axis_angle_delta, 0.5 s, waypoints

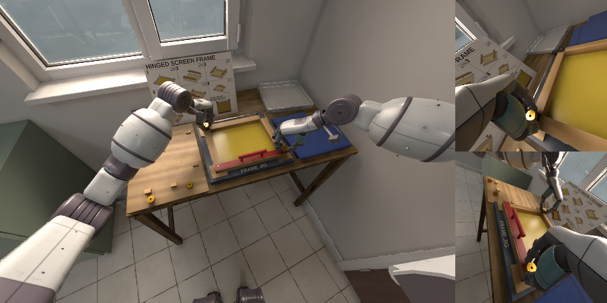R 583 -308 81, -2 -1 -100, 54 84 -2, 19, tips 22 39 153, 34 77 154, 9 80 155. L 766 17 77, 1 0 -100, -83 56 -1, 18, tips 23 -39 153, 34 -77 154, 9 -77 154. Base. Head -8 54. Camera 184 -10 642, 59 -8 -80, -13 -99 0

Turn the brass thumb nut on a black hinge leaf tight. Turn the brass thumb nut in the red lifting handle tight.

right position: -0.1 0.1 -0.1; rotation: 0.00 -0.03 -1.00 36.3; gripper: 0.4; thumb: 0.1 0.4 -0.1; index: -0.1 -0.3 -0.1; middle: 0.0 -0.5 -0.2
left position: 0.1 0.1 0.0; rotation: -0.01 0.01 -1.00 36.4; gripper: 0.3; thumb: -0.2 -0.5 -0.1; index: -0.1 0.4 -0.1; middle: 0.0 0.3 -0.1
base: 0.0 0.0 0.0
head: 0.1 0.0
